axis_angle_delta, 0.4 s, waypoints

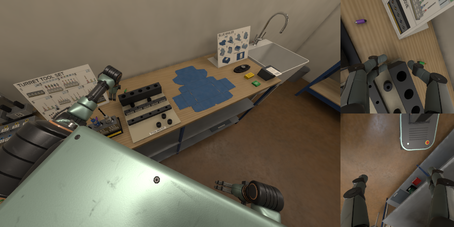R 226 -257 47, 1 0 -100, 1 100 0, 126, tips 0 -75 146, 12 74 147, -12 74 147. L 452 620 144, 3 47 -88, 88 41 25, 44, tips 0 31 145, 12 -30 147, -12 -30 147. Base. Head 24 57. Camera 115 31 738, 50 23 -84, 41 -91 0

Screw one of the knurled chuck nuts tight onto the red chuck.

right position: 0.0 0.0 0.0; rotation: 0.88 -0.47 0.04 0.1; thumb: 0.0 0.0 0.0; index: 0.0 0.0 0.0; middle: 0.0 0.0 0.0
left position: 4.0 -9.0 -4.9; rotation: -0.98 0.02 0.18 28.1; gripper: 4.4; thumb: 0.0 0.1 0.0; index: 0.0 0.0 0.0; middle: 0.0 0.0 0.0
base: 0.0 0.0 0.0
head: -0.1 0.0
